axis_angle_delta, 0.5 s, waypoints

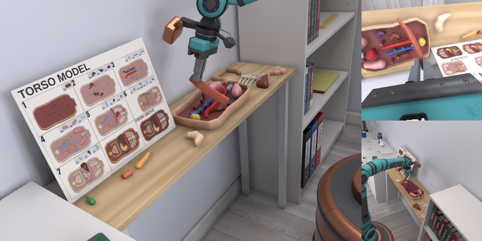R 676 65 906, 28 10 -95, 22 96 17, 9. Camera 411 1032 1292, 29 -83 -47, -96 -26 -13

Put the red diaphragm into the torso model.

position: -2.3 -3.2 -0.1; rotation: -0.39 -0.08 0.92 46.6; gripper: 0.8
